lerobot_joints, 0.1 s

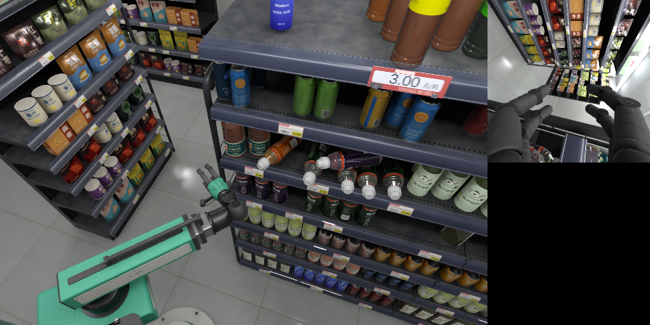R joints 88 7 14 76 -97 -97, 303 -463 1160, 96 15 -24, 22 13 97, 54, tips 18 -35 146, 18 35 147, -18 35 147, -18 -35 147. Torso joints 889. Camera -429 -350 2120, 59 -22 -78, -42 -91 -6
{"j1.pos": 88.0, "j2.pos": 7.2, "j3.pos": 13.9, "j4.pos": 76.0, "j5.pos": -96.8, "j6.pos": -97.3, "grip.pos": 43, "thumb_x.pos": 18.4, "thumb_y.pos": -35.3, "thumb_z.pos": 146.4, "index_x.pos": 18.4, "index_y.pos": 35.1, "index_z.pos": 146.6, "middle_x.pos": -18.4, "middle_y.pos": 35.1, "middle_z.pos": 146.6, "ring_x.pos": -18.4, "ring_y.pos": -35.0, "ring_z.pos": 146.6, "t1.pos": 889.0}

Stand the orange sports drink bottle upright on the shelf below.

{"j1.pos": 92.8, "j2.pos": 14.1, "j3.pos": 20.8, "j4.pos": 81.4, "j5.pos": -97.8, "j6.pos": -93.7, "grip.pos": 44, "thumb_x.pos": 18.4, "thumb_y.pos": -35.5, "thumb_z.pos": 146.5, "index_x.pos": 18.4, "index_y.pos": 36.0, "index_z.pos": 146.8, "middle_x.pos": -18.4, "middle_y.pos": 36.0, "middle_z.pos": 146.8, "ring_x.pos": -18.4, "ring_y.pos": -36.0, "ring_z.pos": 146.8, "t1.pos": 889.0}
